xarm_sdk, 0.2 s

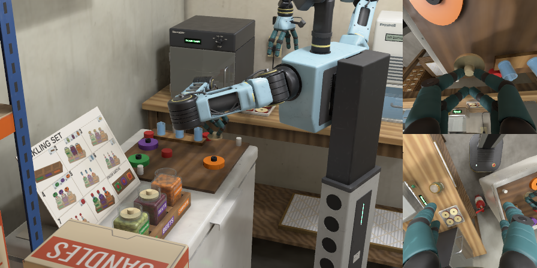R 347 -219 358, 0 0 -100, 0 100 0, 112, tips 19 -66 131, 19 66 131, -19 66 131, -19 -66 131. L 399 112 107, 10 -44 -89, 98 22 1, 13, tips 18 14 130, 19 -16 130, -19 -8 129, -19 6 128. Base. Camera -855 1550 905, 62 -67 -40, -73 -68 0
right.set_servo_cartesian([347.4, -219.1, 358.2, 179.8, -0.1, 180.0])
right.set_gripper_position(850)
right.move_thumb(18.6, -65.8, 131.2)
right.move_index(18.6, 65.7, 131.2)
right.move_middle(-18.6, 65.7, 131.2)
right.move_ring(-18.6, -65.7, 131.2)
left.set_servo_cartesian([399.2, 111.6, 107.0, 179.6, 26.7, 102.4])
left.set_gripper_position(102)
left.move_thumb(18.4, 13.6, 130.3)
left.move_index(18.6, -16.0, 130.3)
left.move_middle(-18.6, -7.8, 128.7)
left.move_ring(-18.6, 5.8, 128.2)
base.move(0.0, 0.0, 0.0)

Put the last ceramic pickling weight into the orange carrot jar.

right.set_servo_cartesian([347.5, -219.3, 358.1, 179.9, 0.0, 180.0])
left.set_servo_cartesian([370.9, 182.6, 131.5, 180.1, 26.4, 102.3])
left.set_gripper_position(0)
left.move_thumb(18.4, 9.6, 129.3)
left.move_index(18.6, -9.0, 128.3)
left.move_middle(-18.6, -6.7, 128.6)
left.move_ring(-18.6, 4.8, 128.3)
base.move(0.0, -0.1, 0.0)
